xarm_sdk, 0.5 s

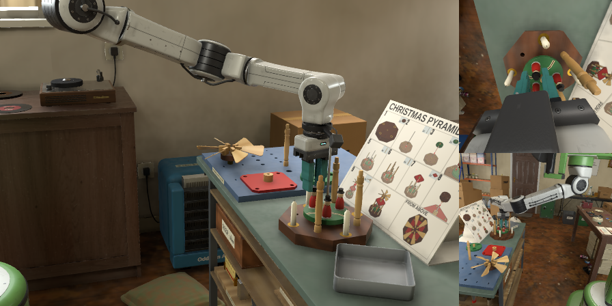R 884 -3 110, 0 0 -100, 83 56 0, 26. Base. Camera 752 -1243 571, -5 95 -30, 100 6 1
arm.set_servo_cartesian([883.6, -3.0, 110.0, -179.8, 0.0, 124.3])
arm.set_gripper_position(239)
base.move(0.0, 0.0, 0.0)

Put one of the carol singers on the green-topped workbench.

arm.set_servo_cartesian([883.6, -2.9, 108.0, -179.9, 0.1, 124.3])
arm.set_gripper_position(3)
base.move(0.2, 0.1, 0.0)
